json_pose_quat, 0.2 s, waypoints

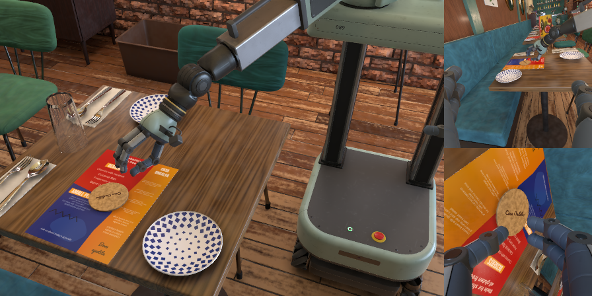R 694 -565 61, 66 -40 -63, 54 -33 77, 22, tips 0 -20 145, 12 19 147, -12 19 147. L 625 41 234, 22 -97 -7, -96 -20 -21, 126, tips 0 75 145, 12 -74 147, -12 -74 147. Camera 1268 -106 687, -72 -29 -63, -36 93 -2
{"right": {"position": [0.694, -0.565, 0.061], "rotation": [0.374, 0.788, 0.442, 0.210], "gripper": 0.022, "thumb": [0.000, -0.020, 0.145], "index": [0.012, 0.019, 0.147], "middle": [-0.012, 0.019, 0.147]}, "left": {"position": [0.625, 0.041, 0.234], "rotation": [0.367, 0.522, -0.513, 0.575], "gripper": 0.126, "thumb": [0.000, 0.075, 0.145], "index": [0.012, -0.074, 0.147], "middle": [-0.012, -0.074, 0.147]}}

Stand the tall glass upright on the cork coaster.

{"right": {"position": [0.692, -0.564, 0.071], "rotation": [0.374, 0.788, 0.442, 0.209], "thumb": [0.000, -0.021, 0.145], "middle": [-0.012, 0.020, 0.146]}, "left": {"position": [0.626, 0.041, 0.234]}}
